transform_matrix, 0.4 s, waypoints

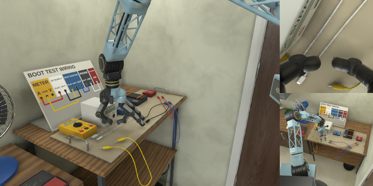R 757 -122 45, -2 -1 -100, -97 -26 2, 17, tips 0 -21 158, 30 125 157, 0 19 160, -30 125 157. Base. Camera 449 605 452, 24 -92 -32, -97 -26 0
matrix: 0.258 -0.966 -0.016 0.757 -0.966 -0.258 -0.010 -0.122 0.005 0.018 -1.000 0.045; gripper: 0.017; thumb: 0.000 -0.021 0.158; index: 0.030 0.125 0.157; middle: 0.000 0.019 0.160; ring: -0.030 0.125 0.157
base: 0.000 0.000 0.000

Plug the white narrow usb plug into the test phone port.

matrix: 0.201 -0.979 -0.018 0.762 -0.979 -0.201 -0.009 -0.121 0.005 0.020 -1.000 0.032; gripper: 0.018; middle: 0.000 0.018 0.160
